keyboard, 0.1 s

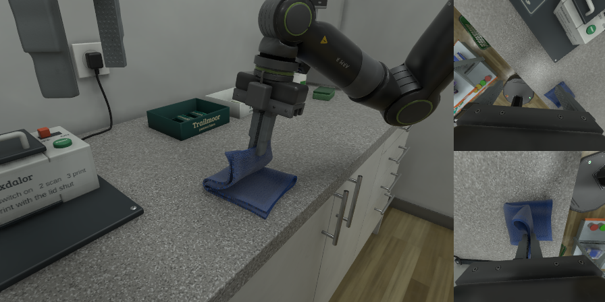R 54 212 449, -16 99 -4, 78 10 -62, 5. L -113 38 245, 0 100 0, -5 0 100, 110. Camera 299, 0 44 90, 100 0 0

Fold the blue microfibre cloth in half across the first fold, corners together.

R> d7 f7 s5 l1 x5
